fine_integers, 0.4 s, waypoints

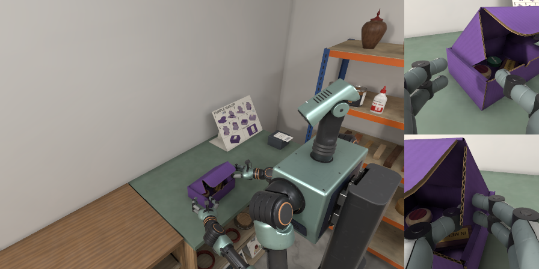R 553 -113 106, 89 42 -16, 42 -91 0, 0, tips 0 -8 145, 12 8 146, -12 8 146. L 478 146 114, 84 -51 -17, -52 -85 -1, 56, tips 0 37 146, 12 -36 147, -12 -36 146. Base. Camera -185 707 1008, 65 -56 -51, -67 -74 -4
55261,-11309,10557,-21439,-4802,-18306,0,0,-818,14506,1151,807,14568,-1152,782,14621,47811,14626,11447,20838,-5912,17669,5554,0,3683,14564,1152,-3576,14658,-1152,-3587,14641,0,0,0

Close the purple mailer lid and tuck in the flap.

55300,-11099,10279,-21505,-4858,-18192,0,0,531,13896,1152,-198,14254,-1152,-309,14124,50120,14726,15181,18407,-10739,14312,5646,0,3783,14523,1151,-3687,14613,-1151,-3626,14632,-2,7,-4
